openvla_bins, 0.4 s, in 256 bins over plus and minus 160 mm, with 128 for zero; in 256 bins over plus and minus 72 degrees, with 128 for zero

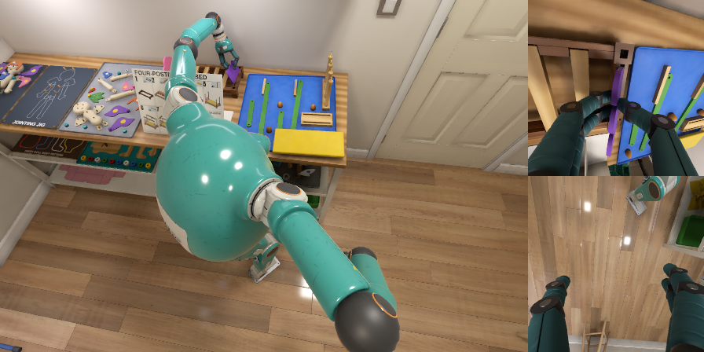R 268 336 900, 5 50 87, -2 -87 50, 126, tips 0 -75 146, 12 74 147, -12 74 147. L -164 -569 1411, 31 63 72, 94 -9 -32, 0, tips 0 9 145, 12 -8 146, -12 -9 146. Base. Camera 1024, -5 -51 -86

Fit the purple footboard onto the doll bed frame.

128 128 128 128 128 128 255 128 128 128 128 128 128 128 128 128 136 129 129 132 113 140 0 128 128 128 128 128 128 128 128 128 128 128 128
